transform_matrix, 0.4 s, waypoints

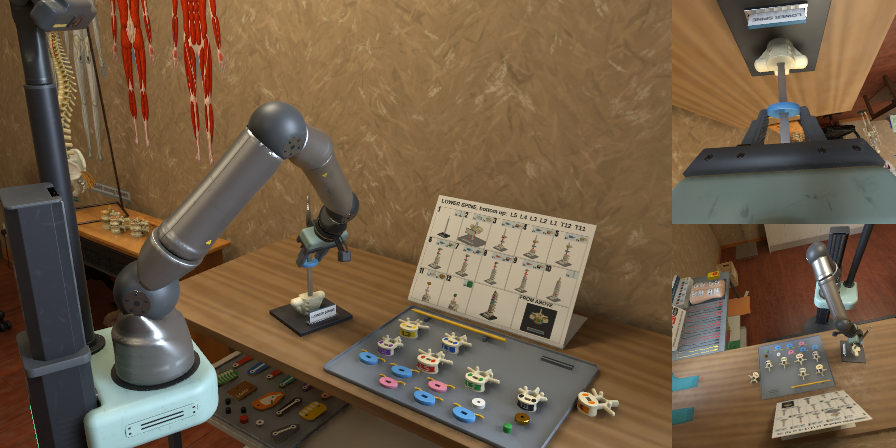R 485 190 163, -5 62 -79, -100 -8 0, 45. Base. Camera -198 -1058 754, 49 81 -33, 85 -52 -1
matrix: 0.061 -0.997 -0.046 0.485 -0.785 -0.076 0.615 0.190 -0.617 -0.001 -0.787 0.163; gripper: 0.045
base: 0.000 0.000 0.000

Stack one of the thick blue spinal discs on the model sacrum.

matrix: 0.061 -0.997 -0.043 0.485 -0.787 -0.074 0.613 0.190 -0.615 -0.003 -0.789 0.090; gripper: 0.038
